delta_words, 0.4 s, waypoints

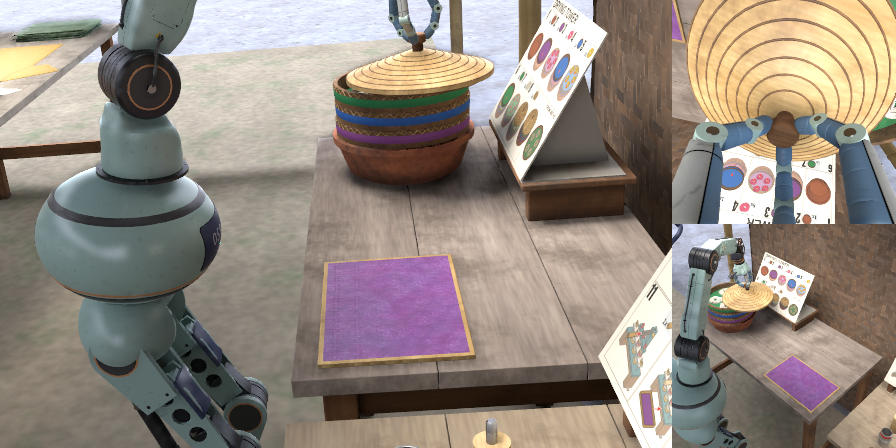R 130 365 1817, 16 98 -7, 33 1 94, 25, tips 0 -21 144, 17 11 144, -18 10 144. Base. Camera 690, -3 38 92, 100 8 0

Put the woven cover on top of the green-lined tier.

R left 20 away 100 tipaway 0 close 14t500528483i468480473m532481474 B500500500
